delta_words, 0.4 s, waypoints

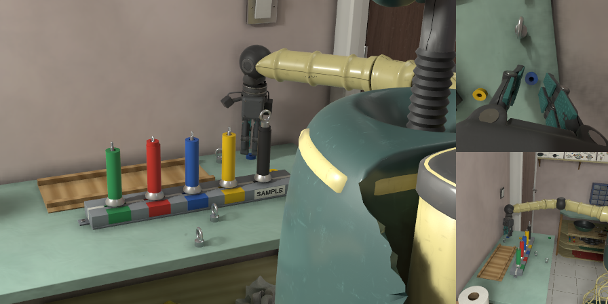R 75 669 1681, -2 100 6, 12 -5 99, 40. Base. Camera 709, 1 38 92, 100 -2 0

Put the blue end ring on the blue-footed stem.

R down 20 ccw 1 B500500500
